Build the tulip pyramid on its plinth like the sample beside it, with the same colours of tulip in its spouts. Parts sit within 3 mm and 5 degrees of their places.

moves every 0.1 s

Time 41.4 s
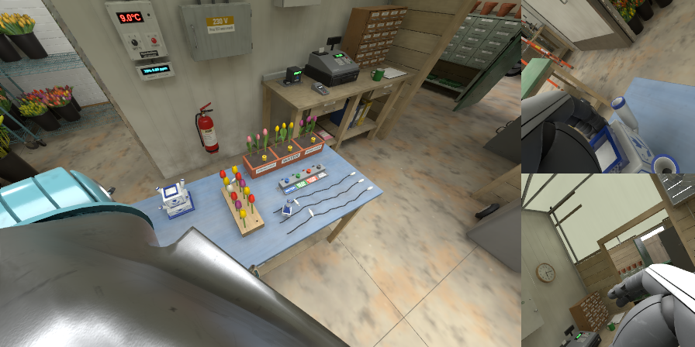C549 R588481295466522592588472539096t515488623i521606624m504606625e624529210 L331670324501600494599500513056t515490624i521419626m504418625e408599284 E534549

L500492500
hold
hold
L500499501
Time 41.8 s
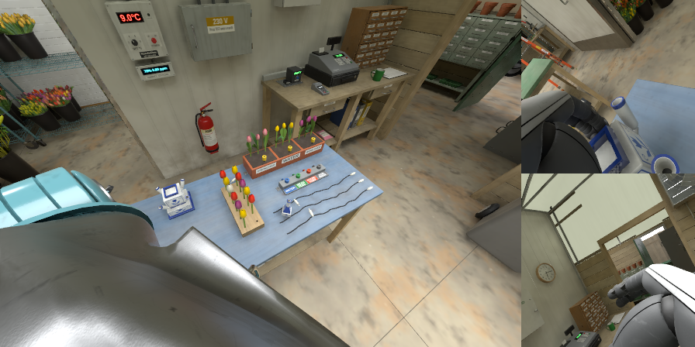C549 R588481295466522592588472539096t515488623i521606624m504606625e624529210 L331668324501600494599500513056t515490624i521419626m504418625e408600283 E534549

hold
hold
L505493509500504500500
L512486519500509500500
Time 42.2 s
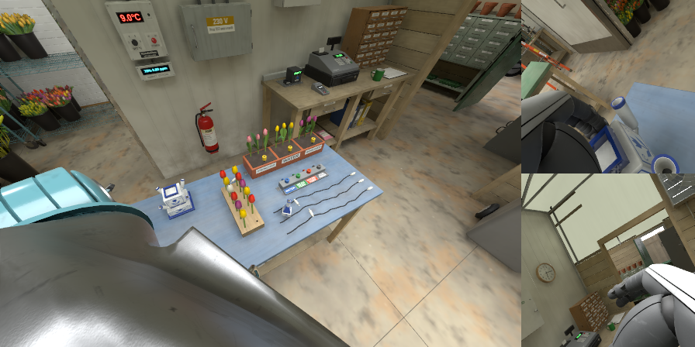C549 R588481295466522592588472539096t515488623i521606624m504606625e624529210 L332666327501600494600500509056t515490624i521419626m504418625e408600283 E534549

L519481529500514500500
L524479537500517500500
L527479541500519500500
L528479540500519500500
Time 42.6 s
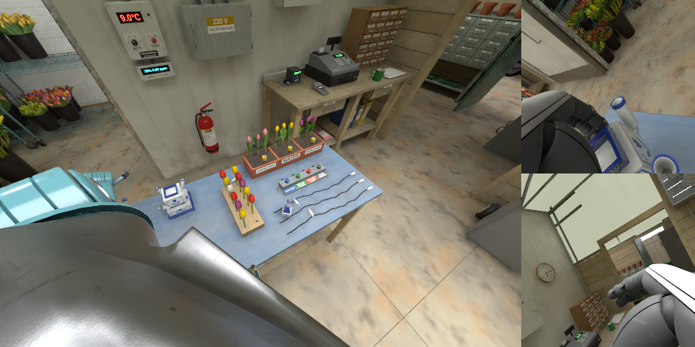C549 R588481295466522592588472539096t515488623i521606624m504606625e624529210 L342658342499600494599500484056t515490624i521419626m504418625e412602283 E534549

L530479537501519499500
L532479533501519499500e502501499
L534479529500519500500
L537479525500520500500
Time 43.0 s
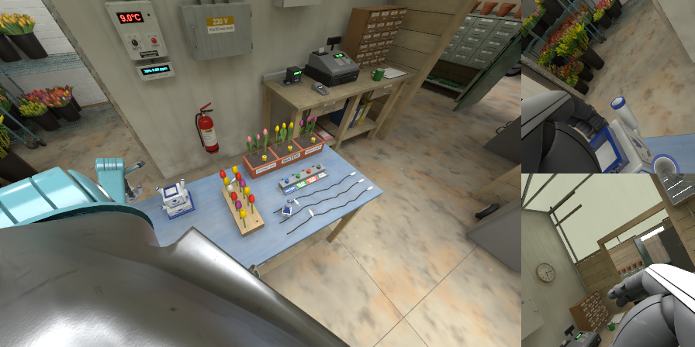C549 R588481295466522592588472539096t515488623i521606624m504606625e624529210 L356649356497600495590501456056t515490624i521419626m504418625e414603283 E534549

L540480520500520499500
L542479516500519499500
L545479511500519500500
L547479508500519500500
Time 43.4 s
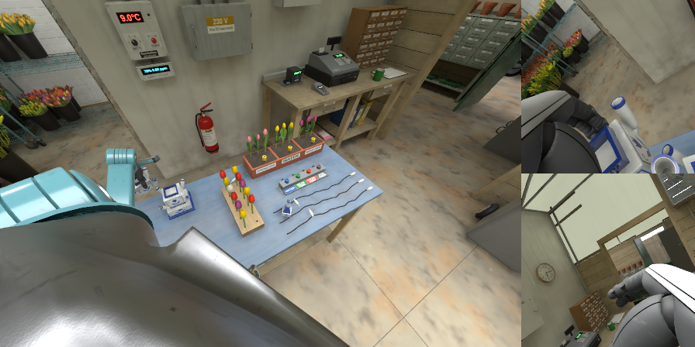C549 R588481295466522592588472539096t515488623i521606624m504606625e624529210 L375640363495600496574501432056t515490624i521419626m504418625e416605280 E534549

L547481507500519499500
L545486506500519499500
L536500505500517500500
L526514503500514500500
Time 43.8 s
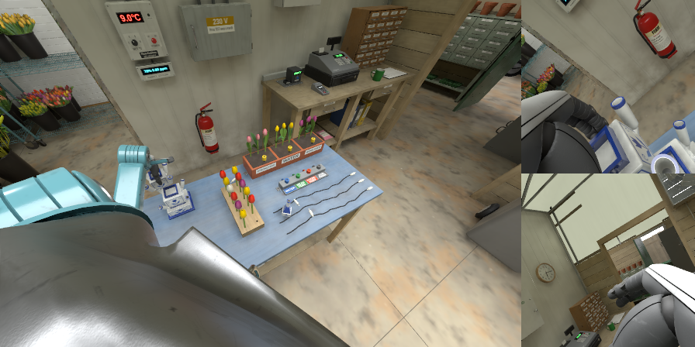C549 R588481295466522592588472539096t515488623i521606624m504606625e624529210 L391637365494600497556501417056t515490624i521419626m504418625e418607277 E534549

L514521502500510499500
L506520501500506499500
L501512500500503500500
L500504499
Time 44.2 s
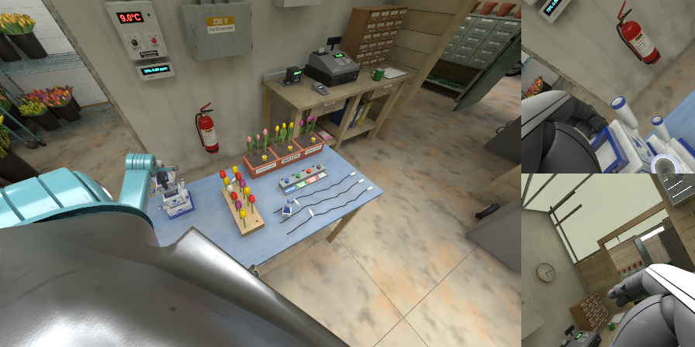C549 R588481295466522592588472539096t515488623i521606624m504606625e624529210 L395644366494600497546500411056t515490624i521419626m504418625e419607274 E534549

hold
hold
L500504501
L500508501
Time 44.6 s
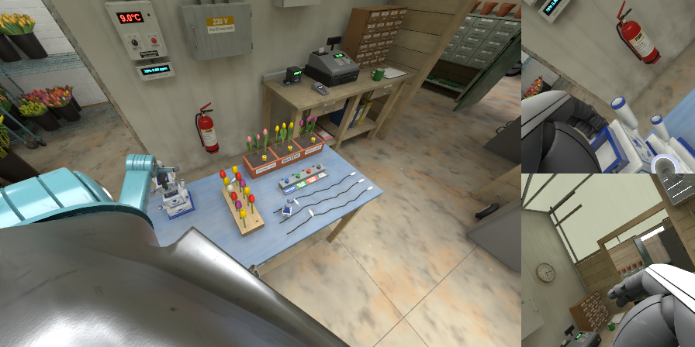C549 R588481295466522592588472539096t515488623i521606624m504606625e624529210 L395646366494600497546500411056t515490624i521419626m504418625e419607274 E534549

L500510501
L500509500
L500509500
L500508500
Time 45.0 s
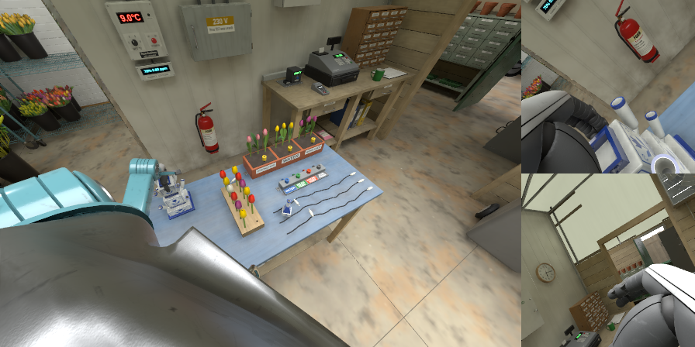C549 R588481295466522592588472539096t515488623i521606624m504606625e624529210 L395650366495600497546500411056t515490624i521419626m504418625e420608274 E534549

L500504500
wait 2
L500500500t500486499i500509499m500505499
Lt499500500i500501500m500501500
Lt500501500i500499500m500499500
Lt500501500i500498500m500498500
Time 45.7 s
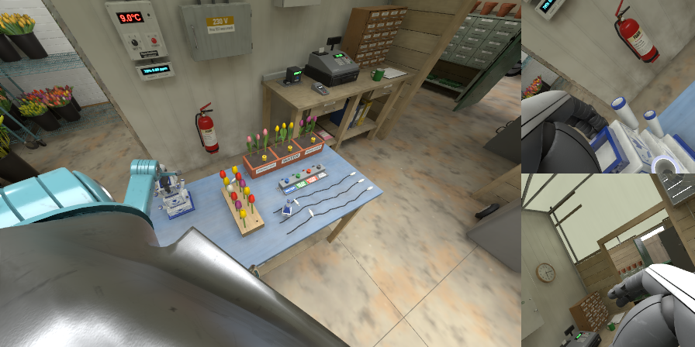C549 R588481295466522592588472539096t515488623i521606624m504606625e624529210 L395651366494600498546500411060t515492624i521417626m504417625e420608274 E534549

Lt500501500i500498500m500497500
Lt500502500i500497500m500497500
Lt500506500i500494500m500494500
Lt500504500i500495500m500496500
Lt500502500
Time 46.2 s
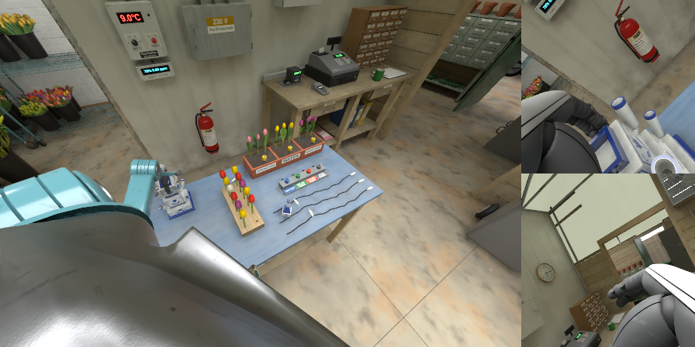C549 R588481295466522592588472539096t515488623i521606624m504606625e624529210 L395651366494600498546500411070t515496625i521412626m504412625e420608274 E534549

hold
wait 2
L500488500t500505500i500494500m501493500
L501476500t500497500i500502500m501503500
L506469500500504501500t500491500i500508500m500510500
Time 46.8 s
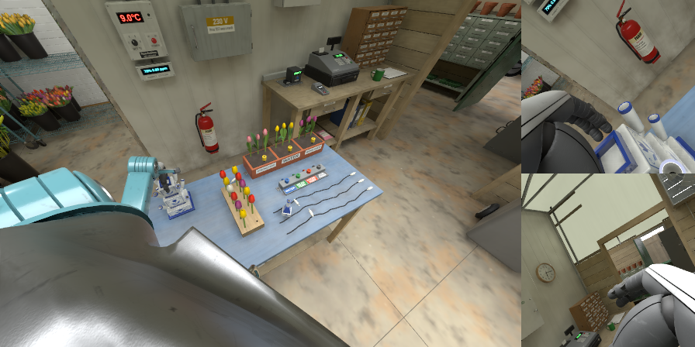C549 R588481295466522592588472539096t515488623i521606624m504606625e624529210 L395647366494600498546500411075t515498625i521408626m504408625e419608274 E534549

L514468499500508501500t500489500m500512500
L531472497501513502500t500489500i500510500m500512500e493498495
L546478495501516502500t500490500i500511500
L553482494501518503500t500491500i500510500m500505500
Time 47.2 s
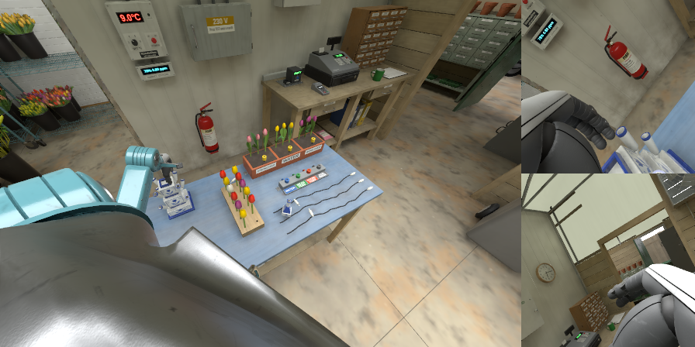C549 R588481295466522592588472539096t515488623i521606624m504606625e624529210 L404635365492600500533502406051t515487625i521419626m504422626e417607272 E534549

L554482495501518503500t500498500i500506500m500505500
L553483494501518503500t500497500
L553483494501518502500i500503499m500502499
L554483495501518502500t501492499i500506499m500502499
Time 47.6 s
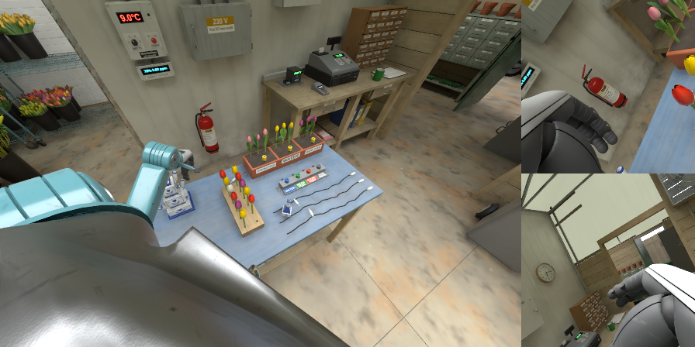C549 R588481295466522592588472539096t515488623i521606624m504606625e624529210 L430626363487599505504505400038t515481625i521428626m504428625e419608272 E534549

L554483495501518503500t500499500i500501500m500501500
L554486495501519503500t500499500i500498501m500500501
L554490494501519503500t500502500i500497500
L554495494501519502500t500501500
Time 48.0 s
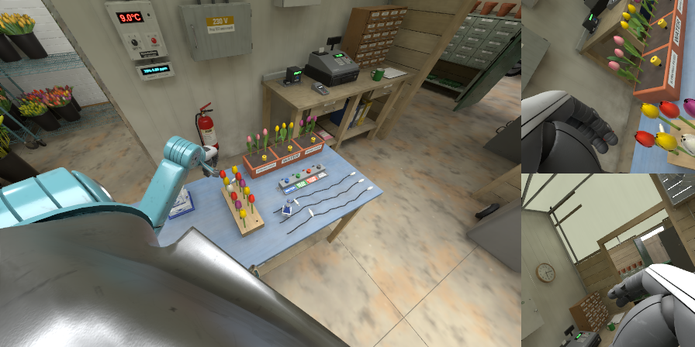C549 R588481295466522592588472539096t515488623i521606624m504606625e624529210 L453620361484598511476506403035t515478624i521428626m504428626e421608278 E534549

L553501494501519502500
L553507495501518503500
L553512495501518503500
L552516494501519502500
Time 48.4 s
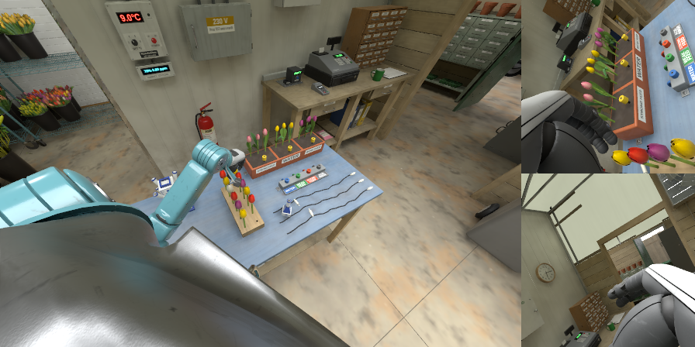C549 R588481295466522592588472539096t515488623i521606624m504606625e624529210 L476623359483597517450506413036t515478624i521428625m504428626e427609284 E534549

L551520494501519502500
L551523494502518502500
L551524495502518503500
L550524495501518503500
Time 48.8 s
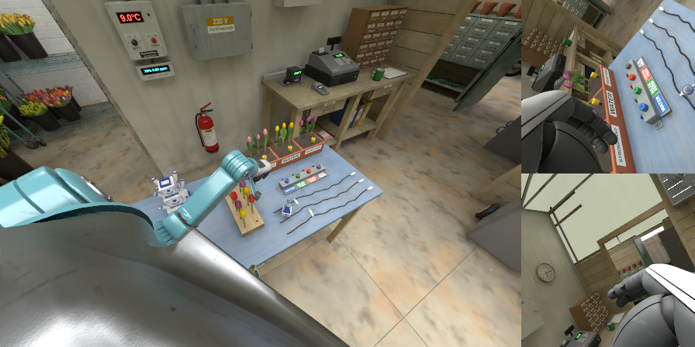C549 R588481295466522592588472539096t515488623i521606624m504606625e624529210 L498632357483596523429505430036t515478624i521428625m504428626e435610287 E534549

L550524495501518502500
L550524494501518502500
L549525494501518502500
L543527495501517502500
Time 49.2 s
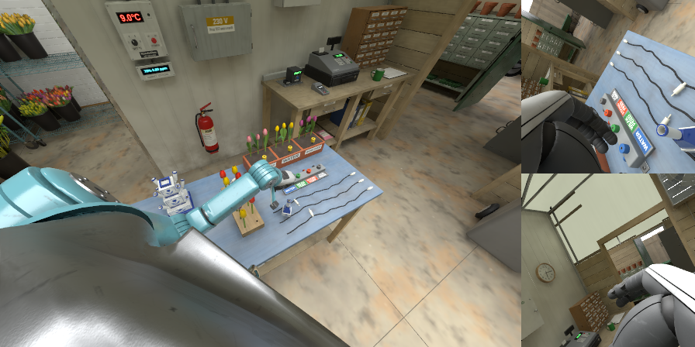C549 R588481295466522592588472539096t515488623i521606624m504606625e624529210 L519642355486595529413502451036t515478624i521428625m504428626e445609292 E534549

L535529496501515502500
L521527498501511501500
L509522499500506500500
L501513500
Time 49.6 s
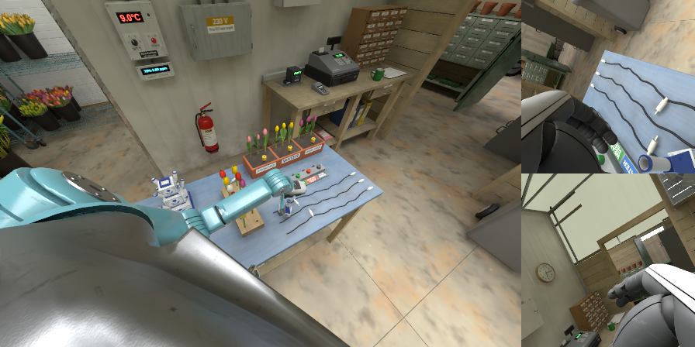C549 R588481295466522592588472539096t515488623i521606624m504606625e623529210 L529653354488594532406500466036t515478624i521428625m504428626e451609295 E534549

L500504500500501500500
hold
hold
L500510500
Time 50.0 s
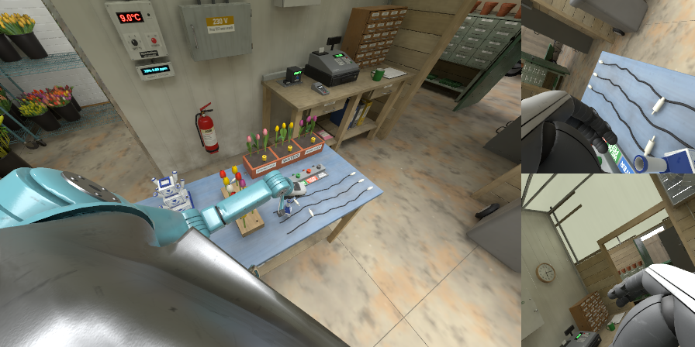C549 R588481295466522592588472539096t515488623i521606624m504606625e624529210 L530655354489594532405500467036t515478624i521428625m504428626e451608295 E534549

L500520500t500497500i500502500m500503499
L500524499i500501500m500502499
L500523500t500493499i500503500m500503499
L500521500t499500500i500499500m500499500
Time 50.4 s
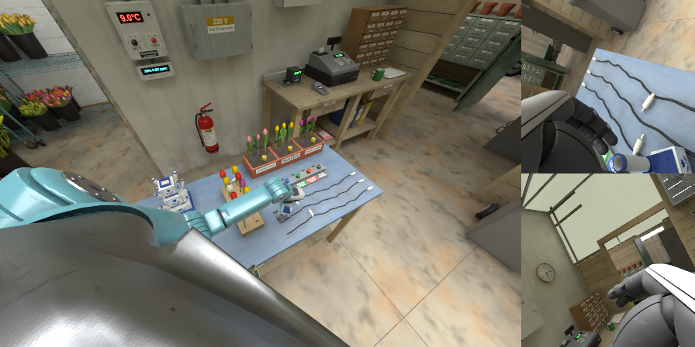C549 R588481295466522592588472539096t515488623i521606624m504606625e624529210 L530664354489594532406500467031t515475624i521430625m504430625e452609294 E534549

L500517500t500497499i500502500m500501500
L500510500t500501500
Lt500498500m500501500
Lt500494499i500504499m500502500
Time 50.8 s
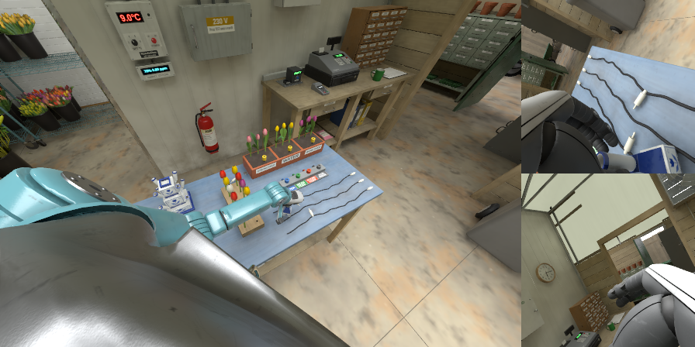C549 R588481295466522592588472539096t515488623i521606624m504606625e624529210 L530669354489594532406500467028t515474624i521431625m504431625e453609293 E534549

Lt500500501i500501500
Lt500498501i500503501m500504501
Lt500499501m500504501
Lt500496500i500504500m500504500
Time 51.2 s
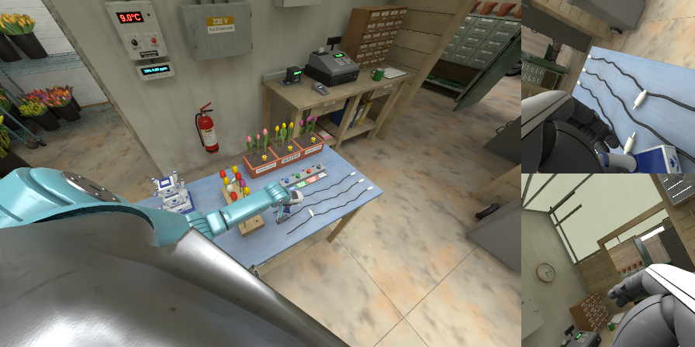C549 R588481295466522592588472539096t515488623i521606624m504606625e624529210 L530669354489594532406500467023t515472625i521434626m504434626e453609293 E534549

Lt500495500i500506500m500506500
Lt500495500i500506500m500506500
Lt500495500i500505500m500505500
Lt500499500i500506500m500506500
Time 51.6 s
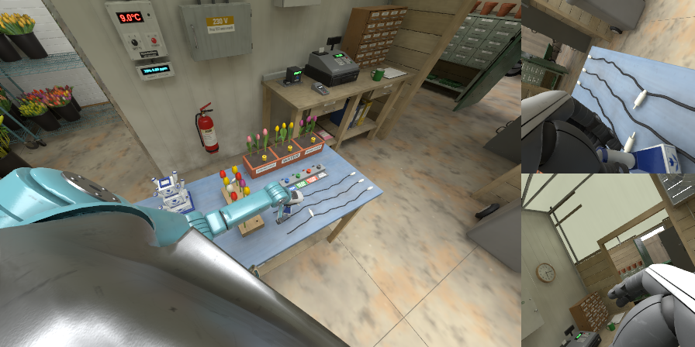C549 R588481295466522592588472539096t515488623i521606624m504606625e624529210 L530669354489594532406500467013t515467625i521439626m504440626e453609293 E534549

Li500501500m500506500
Lt500500499i500501499
Lt500496499i500504499m500501499
Lt500490497i500507498m500501498
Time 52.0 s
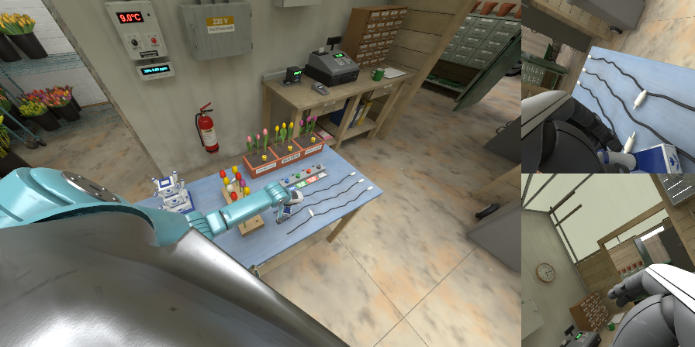C549 R588481295466522592588472539096t515488623i521606624m504606625e624529210 L530669354489594532406500467012t515469625i521441626m504445626e453609293 E534549

Lt501486496i500509497m500502498
Lt501484496i500510497m500504498
L500499500t502485496
L500492500t502488497i499509498m500503499
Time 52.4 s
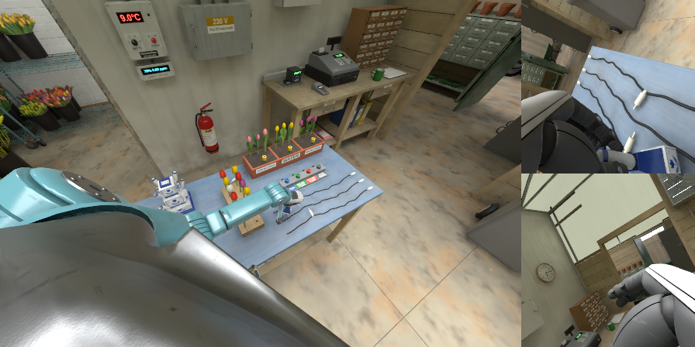C549 R588481295466522592588472539096t515488623i521606624m504606625e624529210 L530669354489594532406500467009t515467625i522442626m504444625e453609293 E534549

L500485500t501490497i499508497
L500478500
L500475499i499509497
L500478500t501488497i499509497
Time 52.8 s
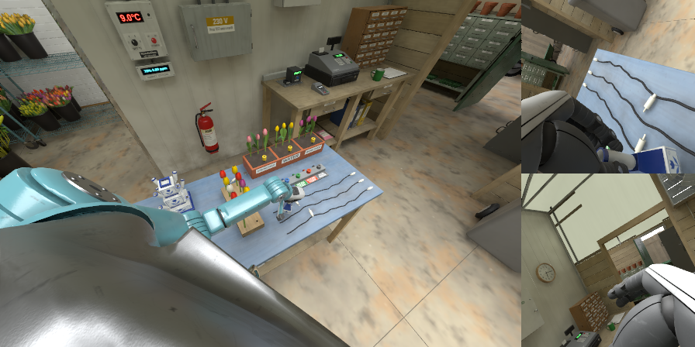C549 R588481295466522592588472539096t515488623i521606624m504606625e624529210 L530660354489594532406500467009t515467625i522442626m504444625e451609294 E534549

L500485500t502487496i499510497m500504498
L500492500t502486496
Li499511496
hold
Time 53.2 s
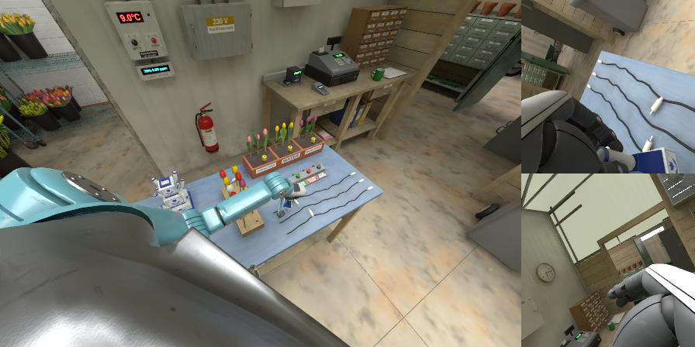C549 R588481295466522592588472539096t515488623i521606624m504606625e624529210 L530656354489594532406500467009t515467625i522442626m504444625e451609295 E534549

hold
L500488500
L500476500
L500465501500499499500
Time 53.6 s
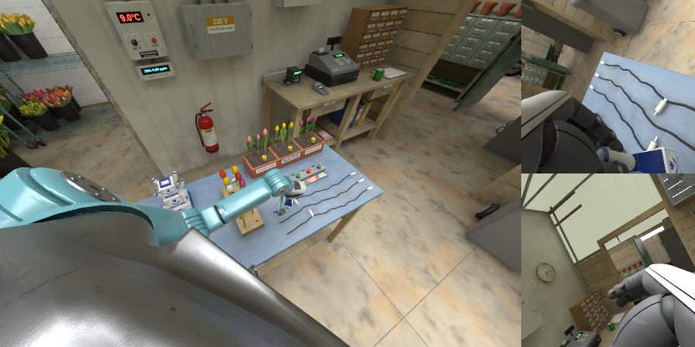C549 R588481295466522592588472539096t515488623i521606624m504606625e624529210 L530651354489594532406500467009t515467625i522442626m504444625e450608295 E534549

L500458500500497499500
L500451500500496500500
L498447500500496500500
L490448502500495500500
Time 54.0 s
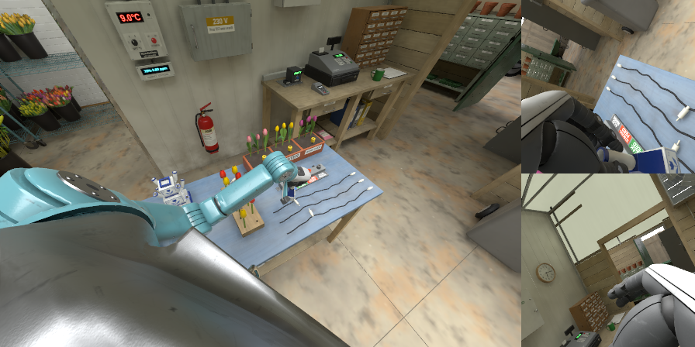C549 R588481295466522592588472539096t515488623i521606624m504606625e624529210 L529631354488594532407501463009t515467625i522442626m504444625e452607299 E534549

L479453503500494500500
L464466504499493499500
L453480504499492499500e472501496
L447491505499492499500e465502491
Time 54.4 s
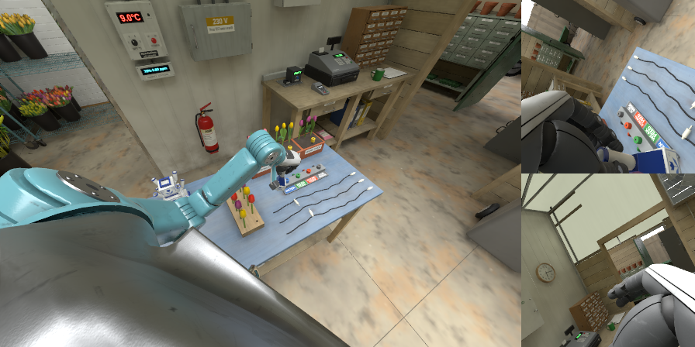C549 R588481295466522592588472539096t515488623i521606624m504606625e624529210 L515616355487595530412502453009t515467625i522442626m504444625e445605301 E534549

L445496505500493500500e460500489
L444499505500493500500e459498487
L445499506500493499500
L445498506499493499500
